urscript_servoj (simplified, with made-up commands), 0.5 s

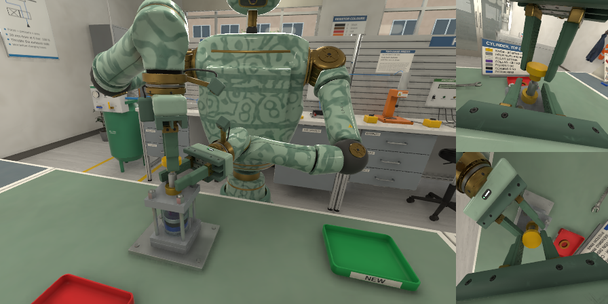R joints 90 17 -70 84 129 -136 -11, 535 -76 193, 0 -1 -100, 82 57 0, 34. L joints 53 16 -79 107 -14 -69 97, 534 -76 152, 89 -44 -8, -44 -90 1, 40. Torso joints 288. Base. Camera 857 106 351, -91 -21 -37, -23 97 2
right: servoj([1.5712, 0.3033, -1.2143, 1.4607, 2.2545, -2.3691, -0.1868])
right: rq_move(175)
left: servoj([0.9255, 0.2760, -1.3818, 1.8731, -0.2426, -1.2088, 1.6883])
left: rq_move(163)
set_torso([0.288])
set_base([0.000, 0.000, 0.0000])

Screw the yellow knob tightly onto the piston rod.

right: servoj([1.5709, 0.3032, -1.2132, 1.4589, 2.2537, -2.3692, -0.1886])
right: rq_move(255)
left: servoj([0.9260, 0.2778, -1.3806, 1.8741, -0.2403, -1.2070, 1.6864])
left: rq_move(255)
set_base([0.000, 0.000, 0.0001])
